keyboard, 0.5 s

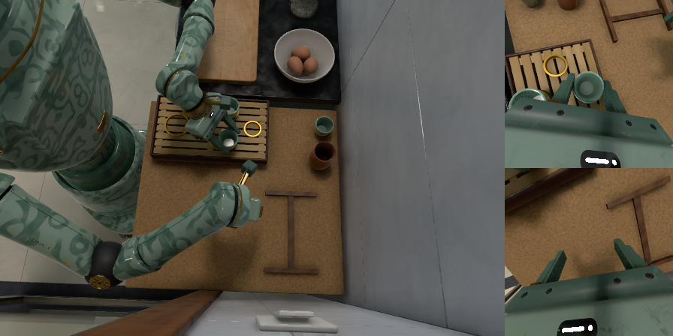R 1 817 161, 9 98 17, 98 -5 -19, 90. L -23 834 343, 54 79 -29, -48 1 -88, 51. Base. Camera 914, 4 95 30, 100 -4 0

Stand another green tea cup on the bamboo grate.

L> d1 f3 x5
